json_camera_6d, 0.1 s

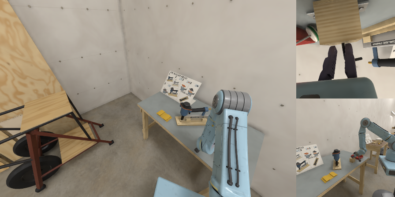R 440 307 743, 52 17 83, -73 -42 54, 18. Camera 1582, 0 -78 -63
{"arm": {"position": [0.440, 0.307, 0.743], "rotation": [-0.447, 0.890, 0.095, -0.726, -0.422, 0.543], "gripper": 0.018}}

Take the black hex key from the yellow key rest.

{"arm": {"position": [0.439, 0.307, 0.743], "rotation": [-0.446, 0.891, 0.086, -0.732, -0.418, 0.538], "gripper": 0.019}}
